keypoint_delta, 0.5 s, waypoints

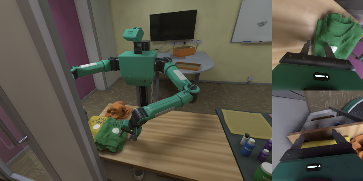R -413 611 656, 9 100 -2, 27 -1 96, 100. L -113 619 554, -49 86 14, -86 -50 11, 50. Base. Camera 1458, -3 48 88, 100 7 0

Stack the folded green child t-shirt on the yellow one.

R500500500499500500501500500 L492511502504503500496498501 B500500500
